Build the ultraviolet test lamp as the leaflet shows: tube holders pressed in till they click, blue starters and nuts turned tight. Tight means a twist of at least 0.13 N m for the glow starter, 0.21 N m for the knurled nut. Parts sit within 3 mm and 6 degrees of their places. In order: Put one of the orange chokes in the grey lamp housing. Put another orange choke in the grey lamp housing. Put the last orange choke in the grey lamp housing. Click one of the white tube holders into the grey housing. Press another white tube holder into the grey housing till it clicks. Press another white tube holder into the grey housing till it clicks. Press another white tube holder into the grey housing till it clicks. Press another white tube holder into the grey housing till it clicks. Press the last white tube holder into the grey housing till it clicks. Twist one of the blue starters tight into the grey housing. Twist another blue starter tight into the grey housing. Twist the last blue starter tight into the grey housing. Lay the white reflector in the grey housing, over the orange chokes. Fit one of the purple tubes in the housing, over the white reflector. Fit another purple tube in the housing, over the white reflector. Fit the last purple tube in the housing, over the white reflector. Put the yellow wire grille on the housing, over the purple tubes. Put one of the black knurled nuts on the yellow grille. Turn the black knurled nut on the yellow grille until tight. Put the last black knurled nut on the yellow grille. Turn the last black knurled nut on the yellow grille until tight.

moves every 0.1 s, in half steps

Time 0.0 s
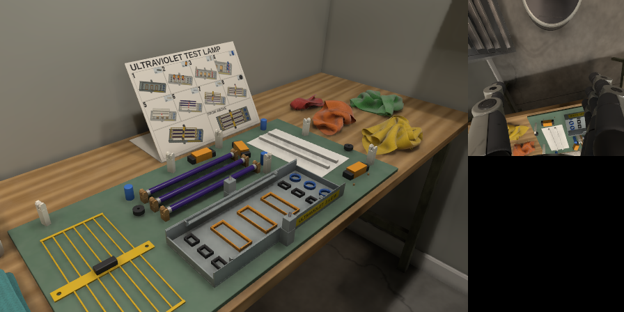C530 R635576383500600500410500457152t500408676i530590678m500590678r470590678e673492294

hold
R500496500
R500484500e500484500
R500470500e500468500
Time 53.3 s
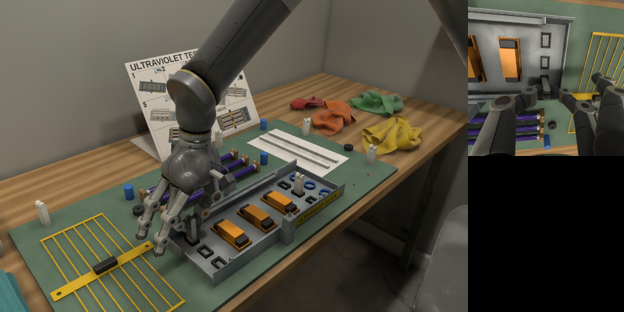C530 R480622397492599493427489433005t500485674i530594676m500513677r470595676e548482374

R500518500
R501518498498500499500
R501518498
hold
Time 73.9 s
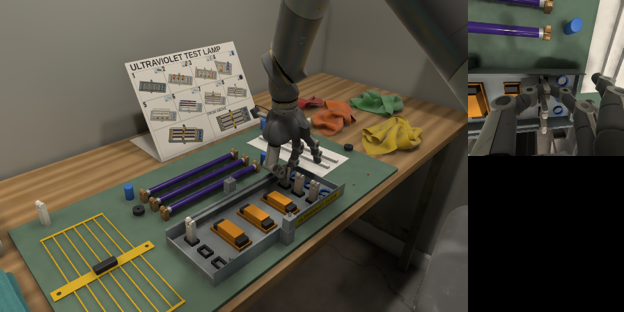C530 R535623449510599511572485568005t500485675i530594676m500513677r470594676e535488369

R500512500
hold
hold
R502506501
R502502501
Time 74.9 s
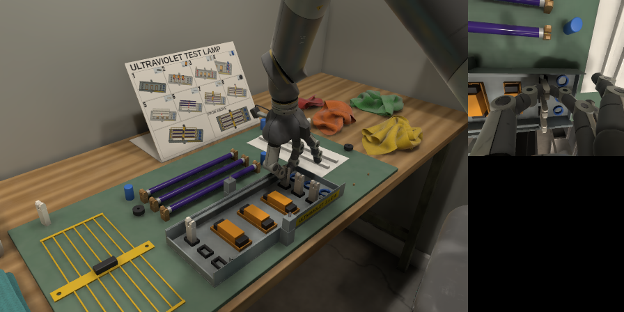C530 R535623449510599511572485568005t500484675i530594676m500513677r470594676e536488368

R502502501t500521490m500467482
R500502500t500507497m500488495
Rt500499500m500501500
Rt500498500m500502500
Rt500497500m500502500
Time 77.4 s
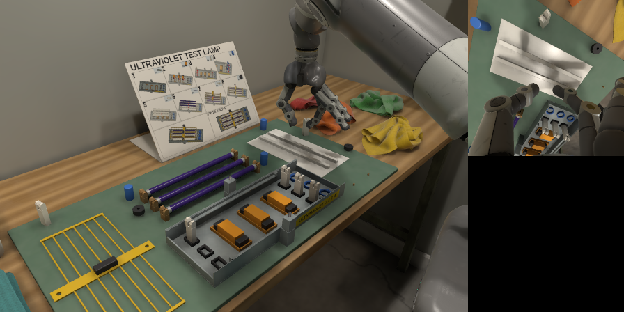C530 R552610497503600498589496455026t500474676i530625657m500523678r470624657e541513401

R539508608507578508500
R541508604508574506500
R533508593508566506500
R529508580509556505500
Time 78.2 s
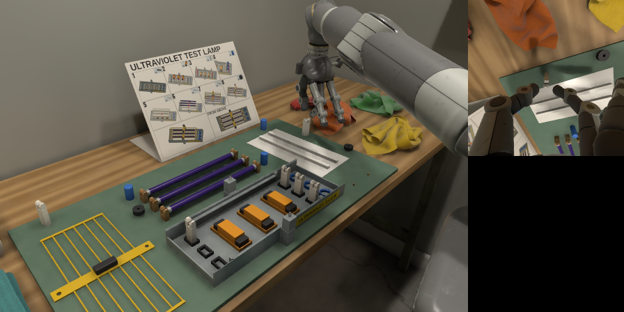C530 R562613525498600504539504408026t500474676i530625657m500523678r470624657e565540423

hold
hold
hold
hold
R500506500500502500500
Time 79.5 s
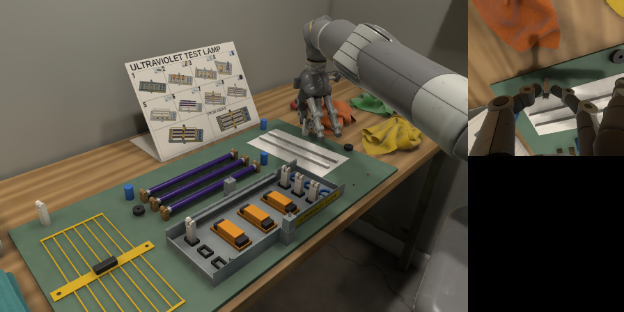C530 R562624525498600504537505407017t500479676i530625657m500519678r470624657e564545424

Rt500506500m500495500
Rt500506500m500495500
Rt500506500m500498500
Rt500510496i500497502m500484493r500497503
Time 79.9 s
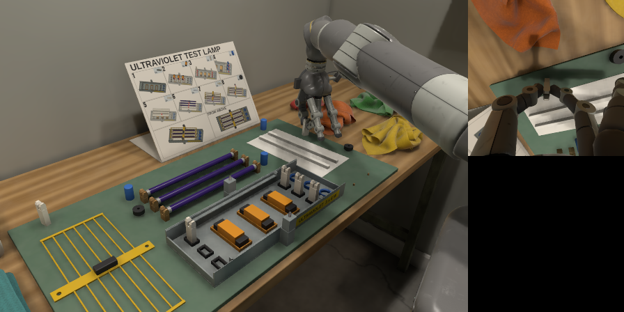C530 R562624525498600504537505407009t500485677i530624657m500516679r470624657e564545424

Rt500520490i500494505m500468483r500495504
R500498500t500527484i500493506m500456472r500493506
R500488500i500492506m500457473r500492506
R501474498t500526486i500492506m500456473r500492506
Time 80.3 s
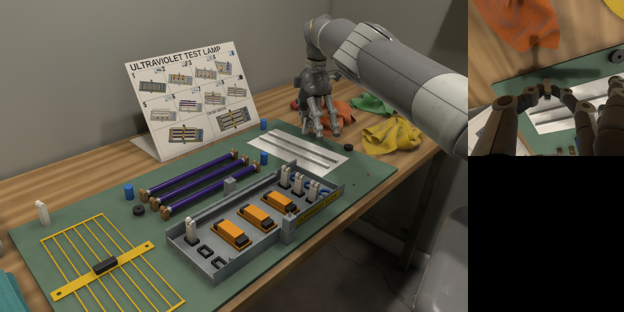C530 R562623525498600504537505407005t500487675i530617663m500515678r470618662e564545424

R498458495500496500500i500492506r500492506
R492446489500488500500i500492505r500492505
R483450471500470500500i500492505r500492505
R474462451500450500500i500492505r500492505
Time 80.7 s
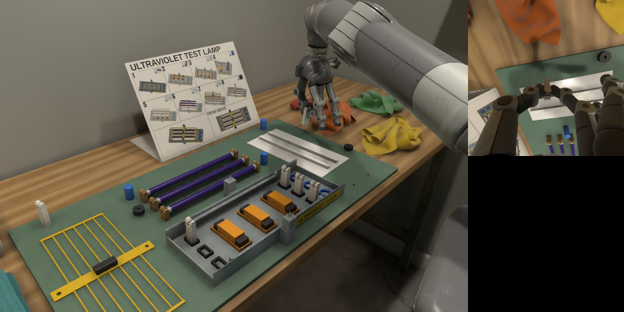C530 R560612521497600505552506415005t500487675i530606671m500515678r470607670e559536420

R463478432500430500500i500492505r500492505e433426447
R455490421499416497500i500493504r500492504e438426441
R452498414499408497500i500496502r500492504e454424440
R450500409498404499500e468426441
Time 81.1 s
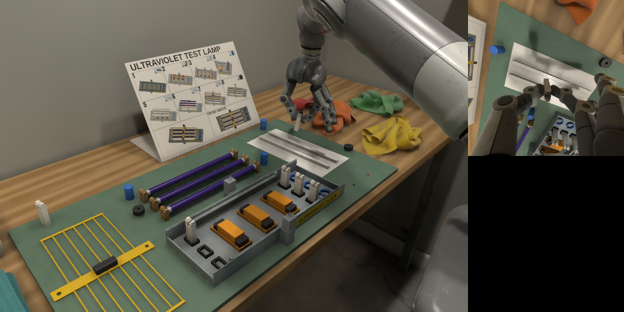C530 R550611503495600503594506465005t500487675i530599675m500515678r470597675e546518408

R451500407498404499500
R450498409499404497500i500498500r500498501
R449498411497404496500
R449500411496404498500i500497501m500455472
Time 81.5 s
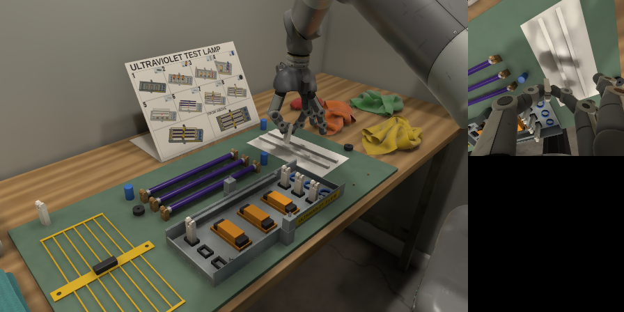C530 R539611483496600499592504538005t500487675i530596675m500515678r470595676e543502395

R449500411498404499500
R452498410498404499500
R450498409498402499500
R449500411498404499500
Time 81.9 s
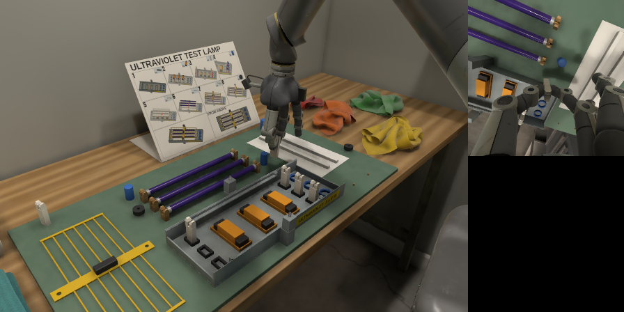C530 R527611462498600497541504591005t500487675i530595676m500515678r470595676e545490384

R451500412498406499500
R450500409498404499500
R450500409498404499500
R449500411498404499500
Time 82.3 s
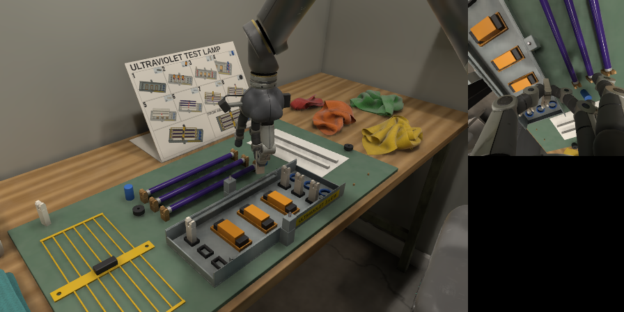C530 R518611445501600496477504597005t500487675i530595676m500515678r470595676e548482375

R451500412498404499500
R452500410498406499500
R450498409500406500500
R450500409500404500500
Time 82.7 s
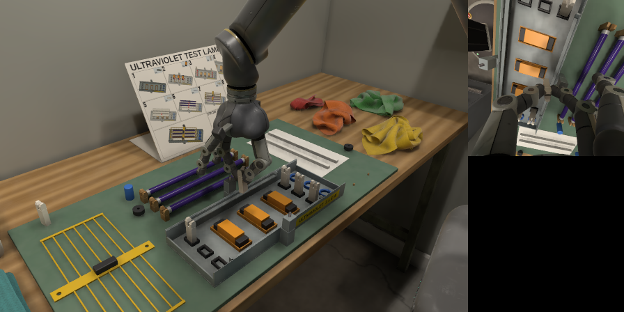C530 R505611422504600498412504547005t500487675i530595676m500515678r470595676e550477367

R450500409499404497500
R451500412499406497500
R452500410498406499500
R452500410499406502500
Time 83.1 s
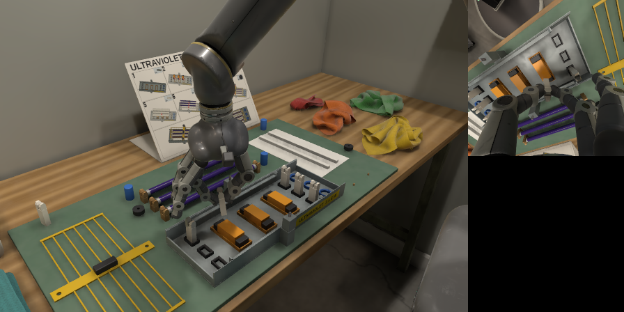C530 R494611402505600502403505474005t500487675i530595676m500515678r470595676e551474361

R457508422500416500500
R464518434500432500500
R475530456498454499500
R488536476497474501500
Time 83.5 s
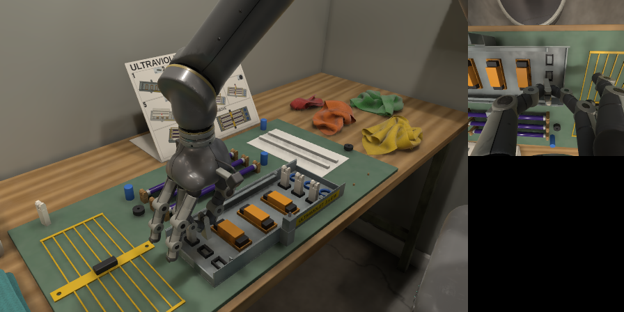C530 R487616389504600504425505434005t500487675i530595676m500515678r470595676e548475359

R496532491499490502500
R499524497
R500510500
hold
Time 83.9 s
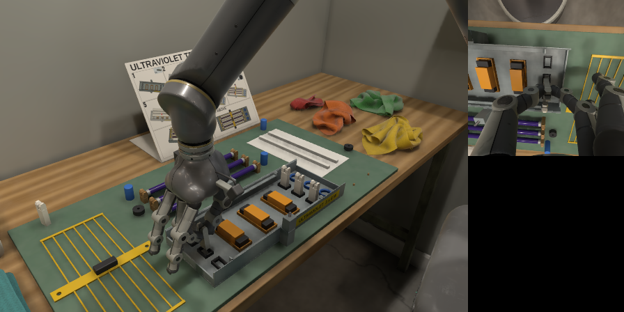C530 R487620389503600504427505432005t500487675i530595676m500515678r470595676e545477361

hold
R500500500
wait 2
R502502501495498504500
R505506503491498509500
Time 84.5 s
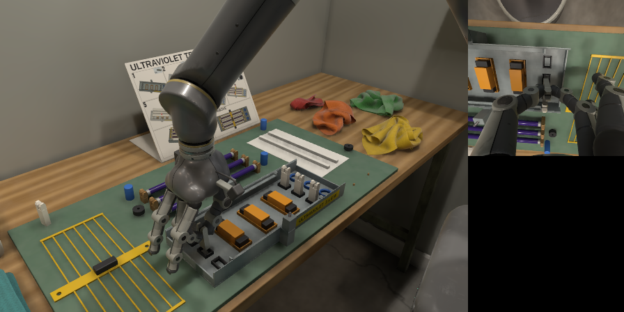C530 R487620388502600502427503432005t500487675i530595676m500515678r470595676e546477362

R507510504490500511500
R505514503489500512500
R504518502
R501518503496500503500
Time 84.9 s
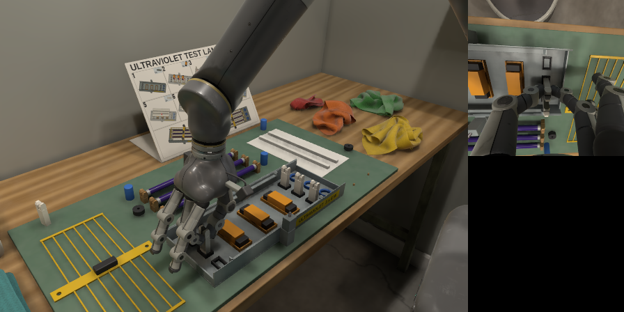C530 R488623389495600496427493432005t500487675i530595676m500515678r470595676e549477367

R500520500
R500520500
R500516500
Rt500526486m500456474
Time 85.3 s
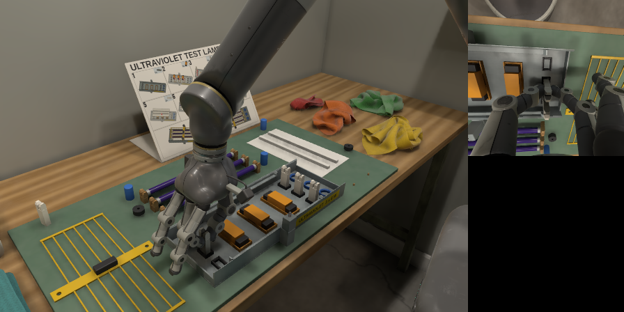C530 R488624389494600495427492432005t500488675i530595676m500515678r470595676e549478369

hold
hold
R500508500
R500502500e494500490
R500498500e496498491
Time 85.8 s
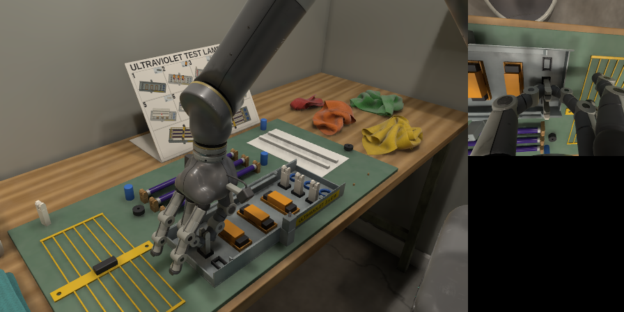C530 R488624389494600495427492432005t500488675i530595676m500515678r470595676e549478368

R500496500
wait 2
R500500500
R500504500t500520490m500466482
Rt500507497m500487495
Rt500499500m500501500
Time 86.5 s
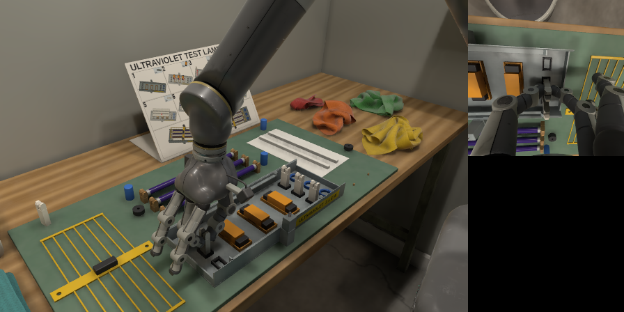C530 R488624389494600495427492432006t500487675i530595676m500516678r470595676e548478367

Rt500498500m500502500
Rt500497500m500503500
Rt500496500m500503500
hold
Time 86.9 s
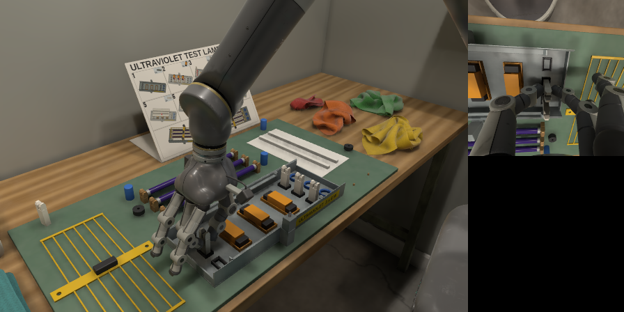C530 R488624389495600495427493432014t500483675i530595676m500520678r470595676e548478368

Rt500496500i500505497m500501500r500505497
Ri500516491r500516491
Rt500497501i500520488r500517491
R500496500i500519488r500516490
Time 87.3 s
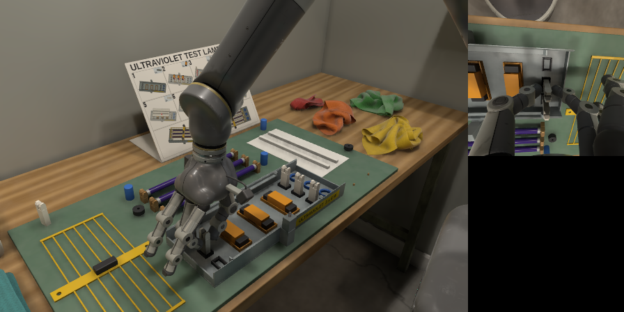C530 R488624389495600495427493432017t500480675i530608669m500520678r470608669e548478368

R500482500t500498501i500515490r500514490
R500464500r500512491
R500442500i500505496r500508493
R500428500t500499500i500502498r500504497
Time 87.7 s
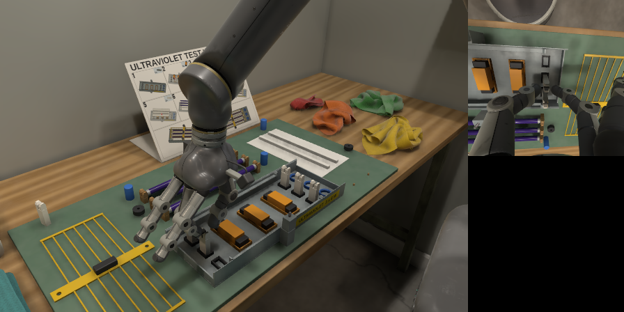C530 R488614389494600495427492432019t500479676i530623658m500520678r470623659e552475365

R500436500r500502498
R500456500i500501499
R500478500i500501499
hold
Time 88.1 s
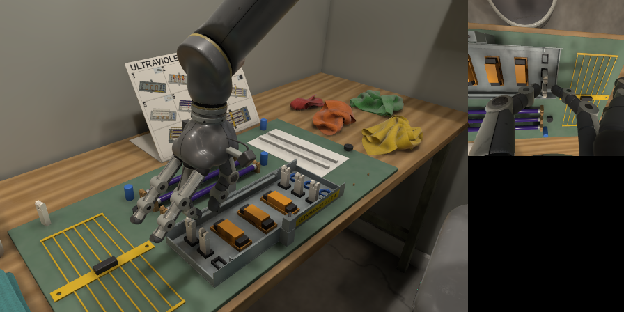C530 R488606389494600495427492432019t500478676i530624657m500520678r470624657e558471361

hold
hold
B504500497
B517500489
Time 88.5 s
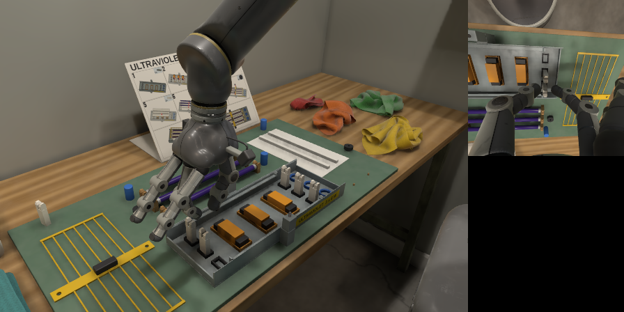C530 R488606390494600495427493432019t500478676i530624657m500520678r470625657e557471361

B532499479
B544499471
B549499469
R500500500 B546499470
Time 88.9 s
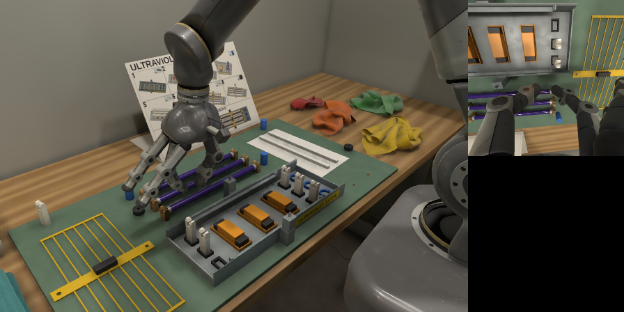C530 R478606413494600495421493439019t500478676i530625657m500520678r470625657e547471376

B535499475
B520500486
hold
R502496494
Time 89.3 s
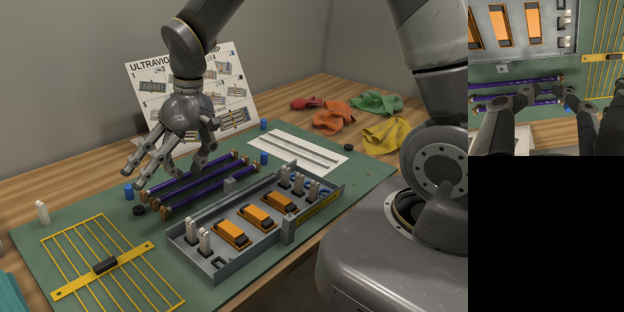C530 R476606423494600495419492442019t500478676i530625657m500520678r470625657e541471385

hold
hold
hold
hold
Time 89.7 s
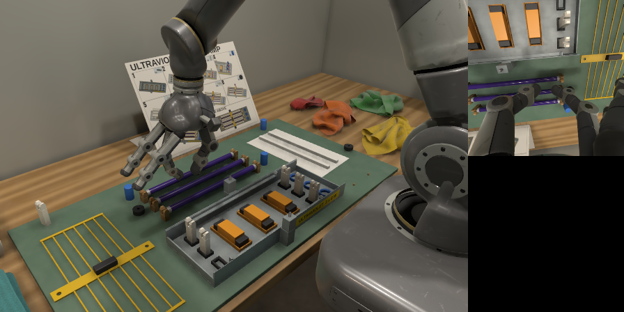C530 R476606422494600496419493442019t500478676i530625657m500520678r470625657e541471385

R490500499500510500500
R475502498500526500500t500496500m500503500
R453502494500546500500
R435502492500564500500t500497500
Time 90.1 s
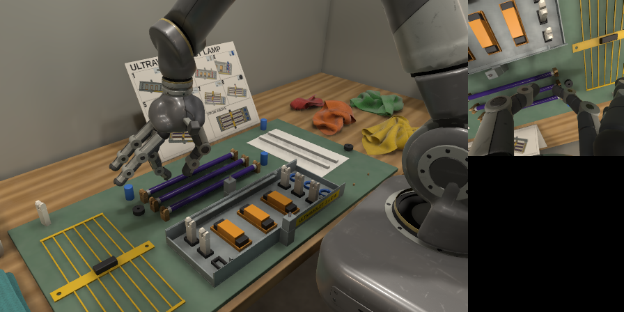C530 R468606421493600497406492466024t500475676i530625657m500523678r470625657e538472384

R424502488500576500500
R417502487502582501500
R414502486502586501500
R411504487500588500500
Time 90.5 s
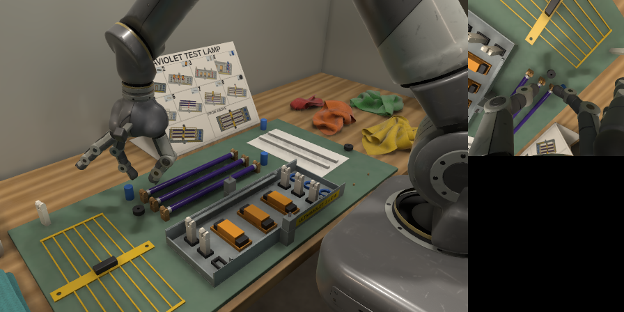C530 R450607419493600502405493529026t500474676i530625657m500523678r470625657e525477380

R409504488500590500500
R407504488502592501500
R407502486503592503500
R407504486501592503500
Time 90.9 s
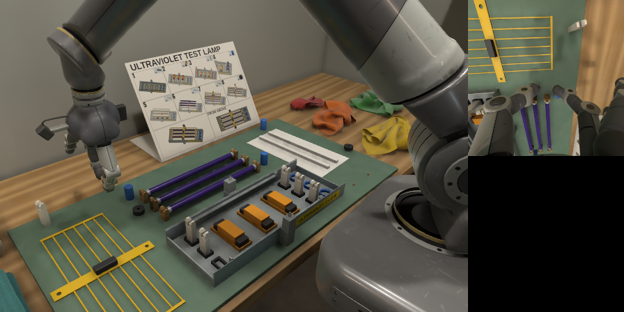C530 R432608416496600506440493580026t500474676i530625657m500523678r470625657e509487372

R405504487502592501500
R404504489502592501500
R411504487501588503500
R419506490501582503500
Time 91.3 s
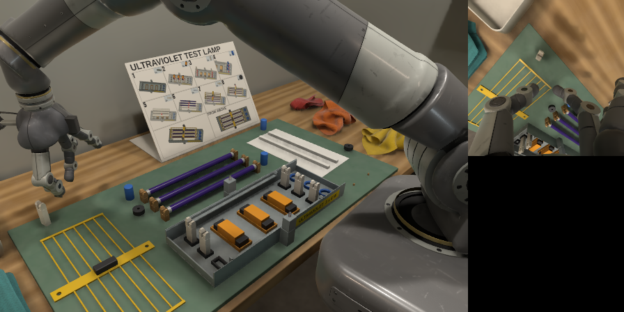C530 R409609413502600507514493599026t500474676i530625657m500523678r470625657e493505366

R429510491501570503500
R441516494499558502500
R457516495499542502500
R477514500499522502500
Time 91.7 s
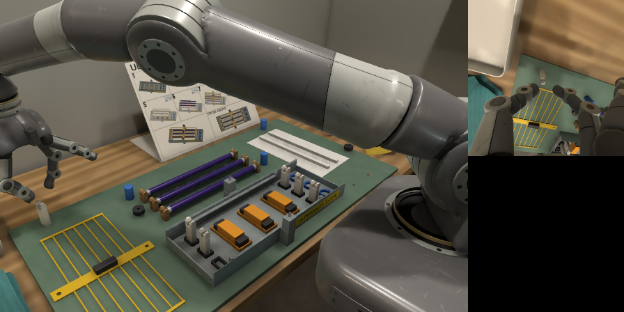C530 R397612411504600506552492585026t500474676i530625657m500523678r470625657e484524367

R491510501499508502500
R499506502
hold
hold
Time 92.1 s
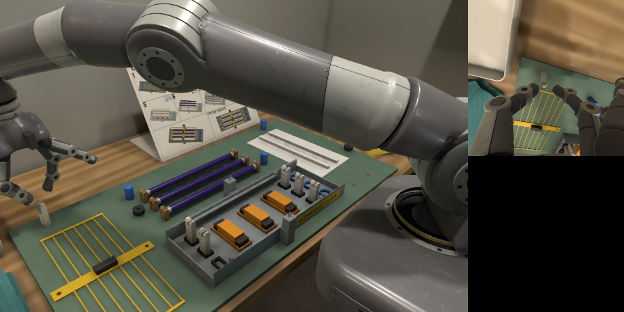C530 R397613411504600506553493584026t500474676i530625657m500523678r470625657e483526368

hold
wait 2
R500506500
R501514498
R499528497
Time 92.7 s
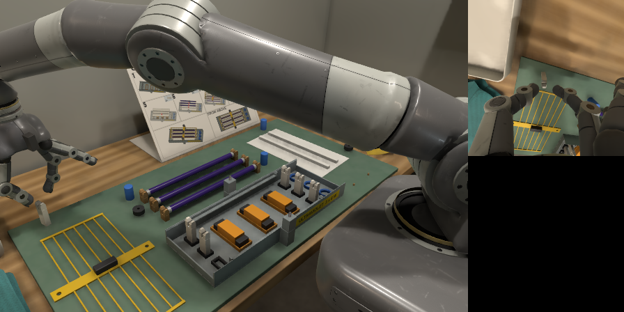C530 R397615411504600506553493584026t500474676i530625657m500523678r470625657e483526368

R499538497
R500540500
R500536500t500505500m500495500
R500524500
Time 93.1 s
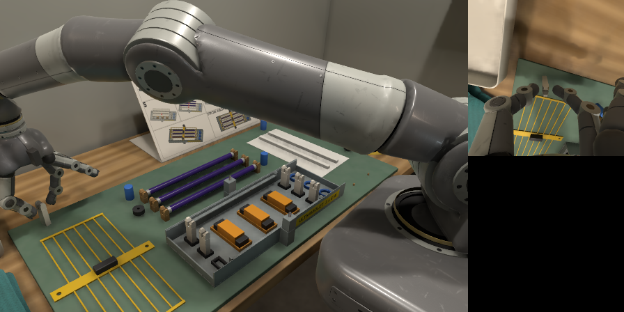C530 R397623411504600506553493584024t500475676i530625657m500522678r470625657e482530368

R500514500t500506500m500494500
Rt500506500m500494500
R502500501t500505500m500494500
Rt500505500m500494500
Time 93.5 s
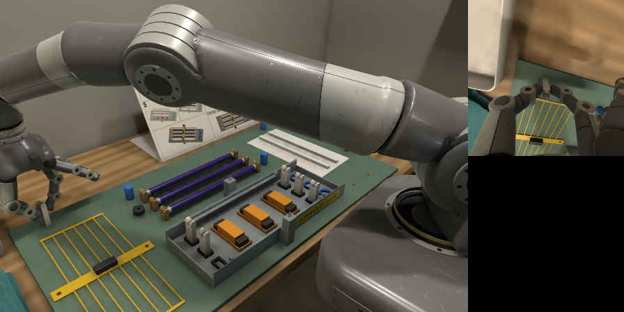C530 R397625411504600506553493584010t500482676i530625657m500515679r470625657e481531368

Rt500501499m500498499
Rt500511495i500497503m500483492r500497503
Rt500522489i500493506m500467481r500493506
R500496500t500529484i500493506m500458473r500493506
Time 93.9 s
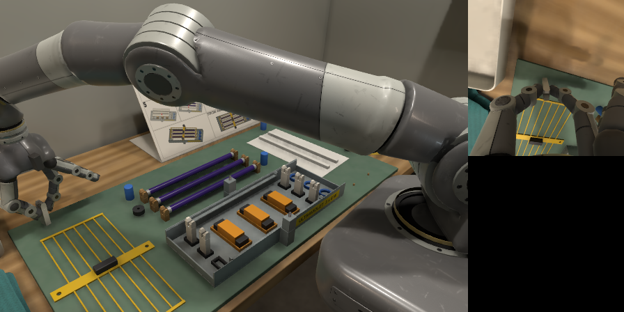C530 R397625411504600506553493584007t500483675i530623658m500513678r470624658e481531368

R500488500t500528485i500492506m500459474r500492506
R500476500t500527486i500492506r500492506
R500456500i500492506r500492506
R502438501i500492505r500492505
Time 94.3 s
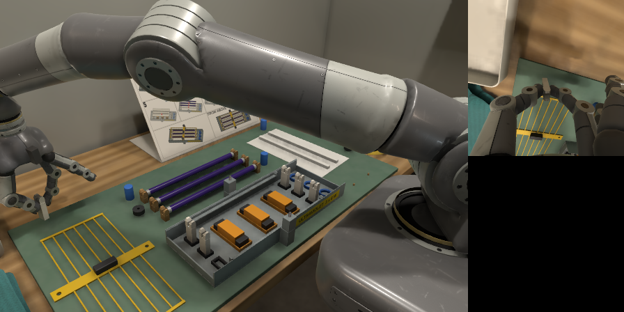C530 R397619411504600506553493584005t500485675i530612667m500513677r470612667e482528368

R510428497501492498500i500492505r500492505
R524432494501482498500i500492505r500492505
R541450487500466500500i500492505r500492505
R558470480500452500500
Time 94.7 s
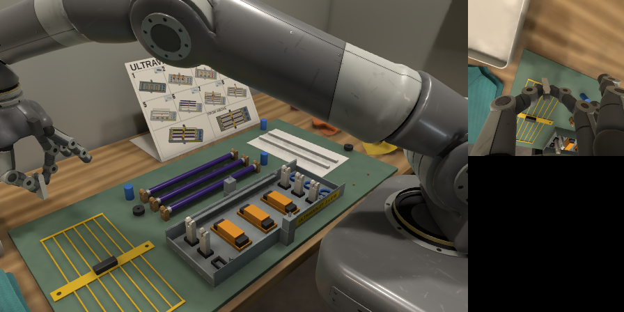C530 R401605410503600507540493591005t500485675i530603673m500513677r470603673e487514365

R570482476501444498500
R577492475501438498500
R582498474501434498500
R592498474501426498500
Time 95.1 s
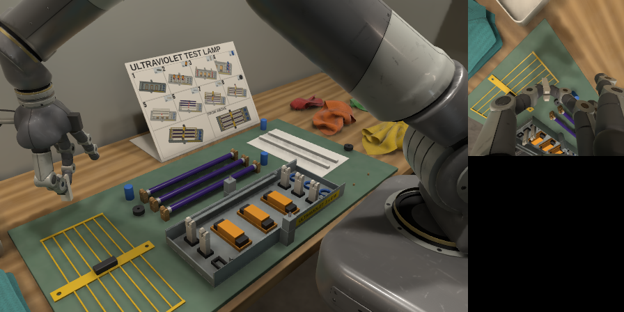C530 R418603404499600508494492599005t500485675i530599675m500513677r470599675e500493360

R603498469499416497500
R610498465499410497500
R614500466499406497500
R615500465499406497500
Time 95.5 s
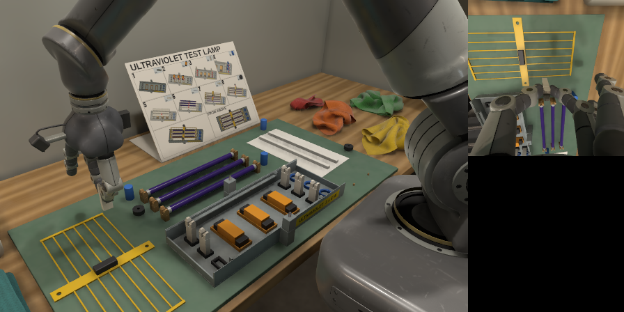C530 R442603397494600506431492572005t500485675i530599675m500513677r470599675e520476362

R615500465499406497500
R614500467499406497500
R611500468499408497500
R607500468499412497500
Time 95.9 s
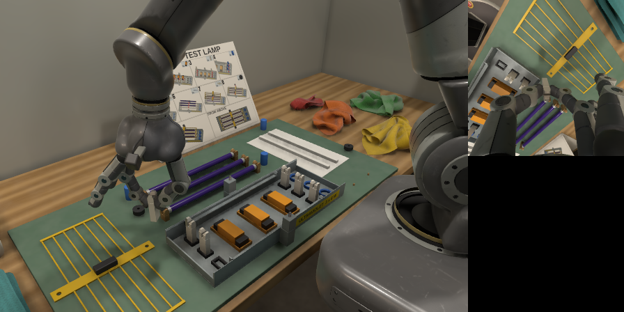C530 R467603389491600501401491508005t500485675i530599675m500513677r470599675e540466364

R603500469499416496500
R597504471499420496500
R586512473499428497500
R571524479499440497500
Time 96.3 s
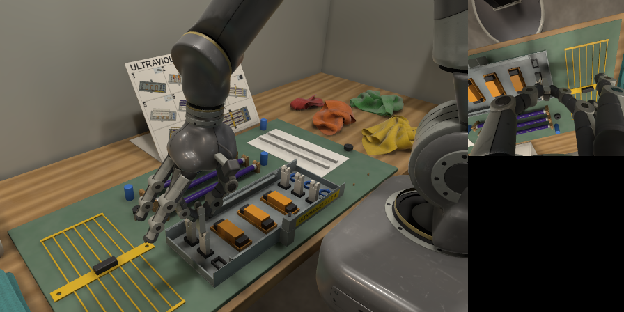C530 R488604382493600497415492448005t500485675i530599675m500513677r470599675e555461361

R547540487499462497500
R524552492499480497500
R510554497
R502548501
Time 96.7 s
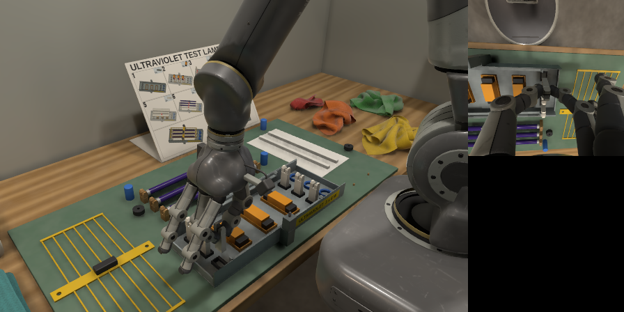C530 R495613380495600495427493432005t500485675i530599675m500513677r470599675e550463365

R502534501500500500500e464512511
R500520500
hold
hold
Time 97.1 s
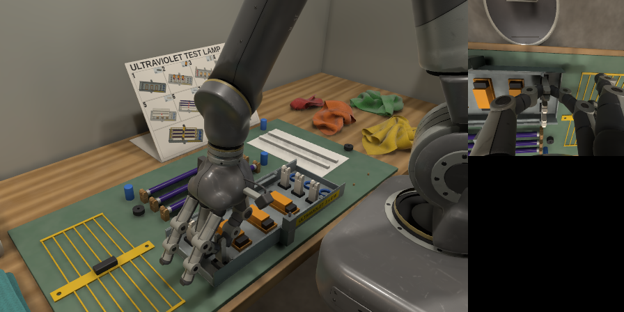C530 R495620380495600495427493432005t500485675i530599675m500513677r470599675e544465366

hold
hold
hold
R501504503497500501500
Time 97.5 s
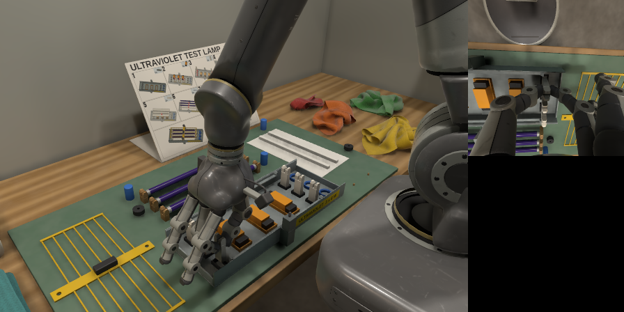C530 R495620380495600495427493432005t500485675i530599675m500513677r470599675e544465366

R501508503497500503500
R499514502497500503500
R499516502497500503500
R499518502
